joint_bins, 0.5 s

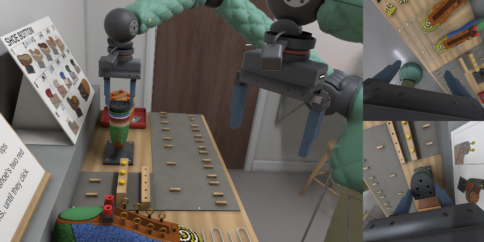R joints -13 122 7 101 -60 77 -35, 670 -618 193, 0 0 -100, 75 -66 0, 56. L joints 115 14 -91 82 -67 98 -110, 769 -116 318, 0 0 -100, 0 -100 0, 110. Torso joints 530. Camera 1215 81 524, -70 -59 -40, -67 73 10

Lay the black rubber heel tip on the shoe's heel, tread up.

126 127 128 128 127 126 128 123 128 128 128 127 128 128 128 255 128
